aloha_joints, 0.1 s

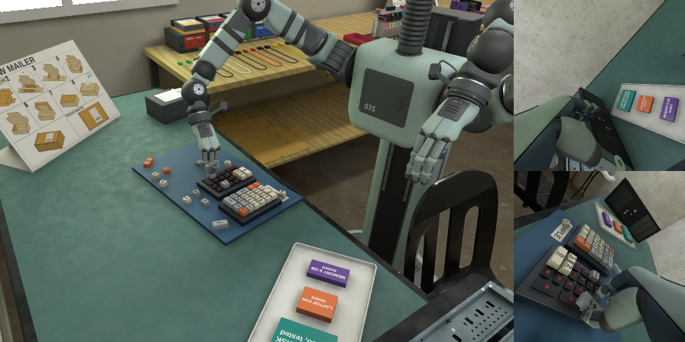R joints 135 27 -10 95 -31 -35 -79, 498 -271 68, 0 -1 -100, 33 95 -1, 8, tips 13 23 105, 13 51 106, 5 37 58, -8 35 51. L joints 168 52 49 116 74 -18 -33, 440 280 309, 0 0 -100, -100 0 0, 81, tips 13 10 103, 18 -89 104, 3 -89 105, -11 -90 102. Torso joints 594. Base. Camera 1069 532 686, -57 -62 -55, -74 67 2
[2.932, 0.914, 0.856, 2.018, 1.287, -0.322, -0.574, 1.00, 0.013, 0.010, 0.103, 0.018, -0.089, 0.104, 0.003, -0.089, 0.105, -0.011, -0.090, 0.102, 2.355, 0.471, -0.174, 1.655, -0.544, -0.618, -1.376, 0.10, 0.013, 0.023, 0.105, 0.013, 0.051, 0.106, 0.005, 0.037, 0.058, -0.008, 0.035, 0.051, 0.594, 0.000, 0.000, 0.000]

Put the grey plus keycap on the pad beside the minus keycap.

[2.933, 0.914, 0.856, 2.019, 1.288, -0.322, -0.574, 1.00, 0.013, 0.010, 0.103, 0.018, -0.089, 0.104, 0.003, -0.089, 0.105, -0.011, -0.090, 0.102, 2.315, 0.445, -0.186, 1.609, -0.630, -0.780, -1.531, 0.00, 0.013, 0.028, 0.104, 0.014, 0.046, 0.104, 0.005, 0.037, 0.058, -0.008, 0.035, 0.051, 0.594, 0.000, 0.000, 0.000]
